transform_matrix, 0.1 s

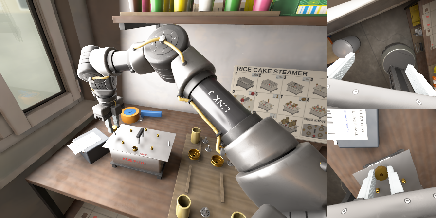R 643 -158 151, 0 1 -100, 47 -88 0, 26. L 361 396 280, 0 0 -100, 10 -99 0, 110. Base. Head -34 32. Camera 125 -50 541, 70 -48 -53, -56 -83 0
right matrix: 0.880 0.475 0.002 0.643 0.474 -0.880 0.005 -0.158 0.005 -0.004 -1.000 0.151; gripper: 0.026
left matrix: 0.995 0.105 -0.004 0.361 0.105 -0.995 0.000 0.396 -0.004 -0.001 -1.000 0.280; gripper: 0.110
base: 0.000 0.000 0.000
head: -0.600 0.553

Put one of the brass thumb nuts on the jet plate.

right matrix: 0.880 0.474 0.003 0.642 0.474 -0.880 0.006 -0.157 0.005 -0.004 -1.000 0.143; gripper: 0.000
left matrix: 0.995 0.105 -0.003 0.361 0.105 -0.995 0.000 0.395 -0.003 -0.001 -1.000 0.281
